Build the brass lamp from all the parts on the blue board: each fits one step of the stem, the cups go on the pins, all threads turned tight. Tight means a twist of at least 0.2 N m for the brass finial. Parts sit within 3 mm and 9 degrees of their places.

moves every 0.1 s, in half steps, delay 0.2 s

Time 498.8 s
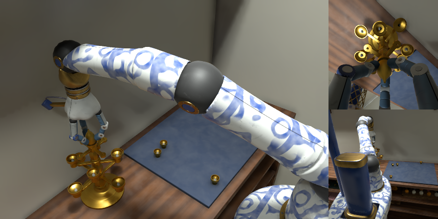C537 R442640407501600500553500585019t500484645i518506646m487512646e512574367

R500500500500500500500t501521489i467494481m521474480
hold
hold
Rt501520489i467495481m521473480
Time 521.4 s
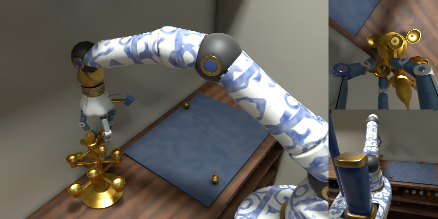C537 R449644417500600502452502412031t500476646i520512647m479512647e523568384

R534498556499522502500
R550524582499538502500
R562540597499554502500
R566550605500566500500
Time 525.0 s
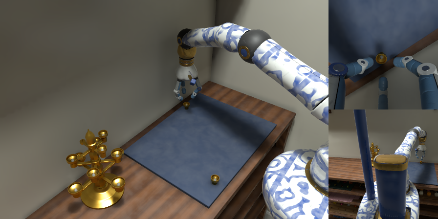C537 R515677514500600499404500529042t500471646i525515647m475514647e560593450

hold
hold
R503518502
R507536505500502500500
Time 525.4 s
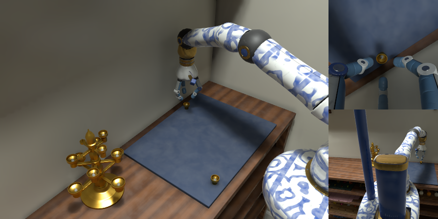C537 R515677514500600499404500530042t500471646i525515647m475514647e560593450

R507546505
R502544501
R500536500
R500526500
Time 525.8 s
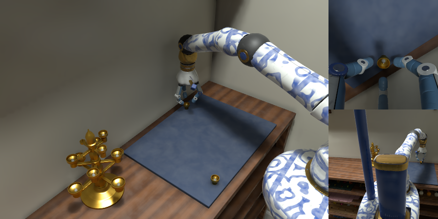C537 R516684515500600499405500530042t500471646i525515647m475514647e560597451

R500514500
R500506500
hold
hold
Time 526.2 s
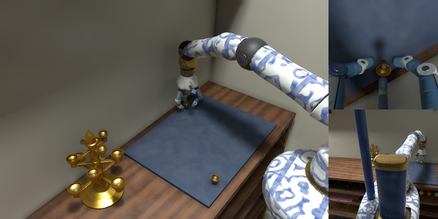C537 R516689515500600499405500530042t500471646i525515647m475514647e560600452

Rt500502500i498499500m503499500
Rt500504500i496498500m505497500
Rt500504500
Rt500504500i496497500m505497500
Rt500504500i496497500m505497500
Rt500504500i496497500m505497500
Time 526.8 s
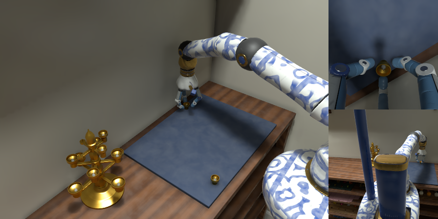C537 R516689515500600499405500530035t500475646i523513647m478512647e560600452

Rt500504500i496498500m505497500
Rt500504500i495498500m503499500
Rt500502499i496498498m504498498
Rt500505498i491495496m509495495
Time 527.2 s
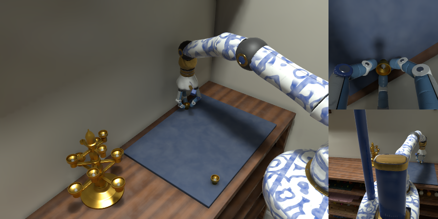C537 R516689515500600500405500530025t500479647i519511647m483510648e560600452

Rt500509496i487492493m514492492
Ri488494494m512493493
Rm511494494
Rm511494495
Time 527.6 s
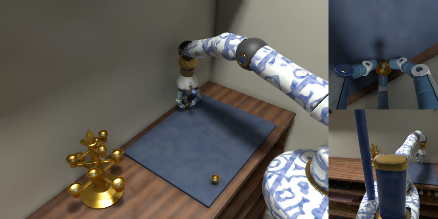C537 R516689515500600499405500530023t500480646i518509647m485509646e560600452

hold
hold
R500474500
R500444500
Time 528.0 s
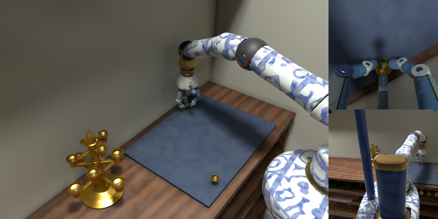C537 R516689515500600499405500530023t500480646i518510646m484509646e560600452

R501410498
R501386498
R500378500
R500386500t500510495i487492493m513493493
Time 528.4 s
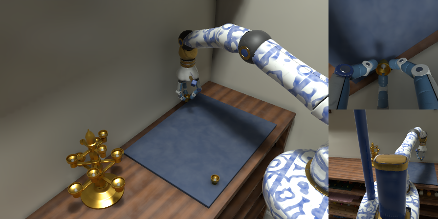C537 R516676515500600500405500530023t500480646i518510646m484509646e561594451

R500412500
R500440497
R498470499
R500488500t500506497i491495495m508495496
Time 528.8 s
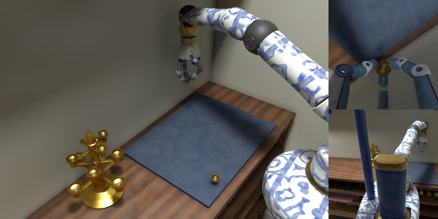C537 R516654515500600500405500530022t500480646i518509646m485509646e563586449

hold
hold
hold
B500504500
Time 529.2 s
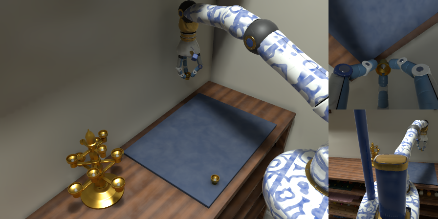C537 R516652515500600500405500530023t500480646i518509646m485509646e563585449

B500511500
B500519500
B500526500
B501534500
